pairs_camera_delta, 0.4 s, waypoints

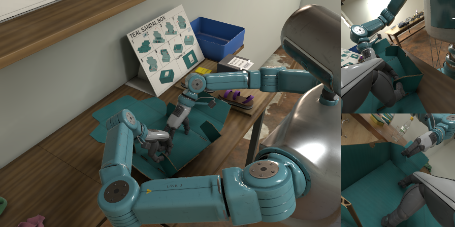R 22 95 1222, -2 78 62, -70 43 -57, 96, tips 16 -7 123, 21 104 125, 2 108 125. L -21 151 1072, 21 86 46, -65 48 -60, 0, tips 18 -37 106, 19 -51 108, 6 -45 63. Base. Camera 853, -1 -78 -62

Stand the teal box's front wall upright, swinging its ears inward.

R: position x=+3 y=+6 z=+4 rotation rx=+0.3 ry=+0.4 rz=-1.2 thumb thumb_x=+0 thumb_y=+0 thumb_z=+0 index index_x=+0 index_y=+2 index_z=+0 middle middle_x=+5 middle_y=-3 middle_z=+1 | L: position x=-19 y=+7 z=+28 rotation rx=-7.7 ry=+5.0 rz=-6.8 thumb thumb_x=+1 thumb_y=-9 thumb_z=-4 index index_x=+2 index_y=+9 index_z=-6 middle middle_x=+0 middle_y=+0 middle_z=+0
